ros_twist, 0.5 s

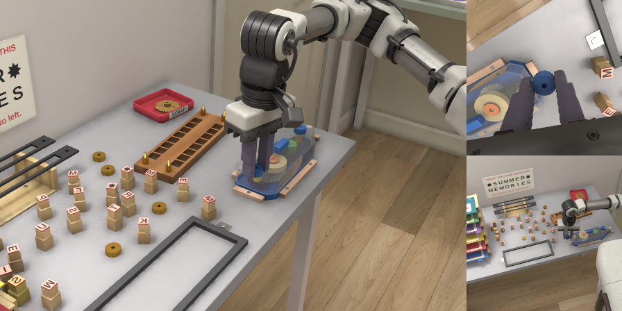R 547 254 84, 0 1 -100, 10 99 1, 23. Camera 60 888 602, 55 -65 -53, -74 -67 5

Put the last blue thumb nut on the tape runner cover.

twist: {linear: {x: 0.048, y: -0.076, z: -0.029}, angular: {x: -0.01, y: 0.00, z: 1.43}}
gripper: {position: 0.018}
